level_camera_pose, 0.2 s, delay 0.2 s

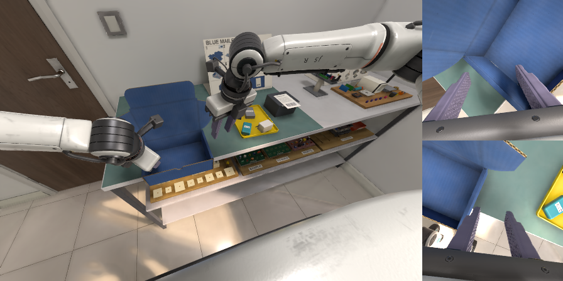R 35 346 347, -12 97 21, 84 -2 55, 45. L -228 406 283, -22 86 45, 81 42 -41, 83. Base. Head -17 49. Camera 1324, 0 75 66, 100 0 0
R509586337488597521584498555045 L443601321478586545581542459083 B500500500 E500500

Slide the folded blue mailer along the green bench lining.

R522587338486598515563496578045 L443602318481591537594527481086
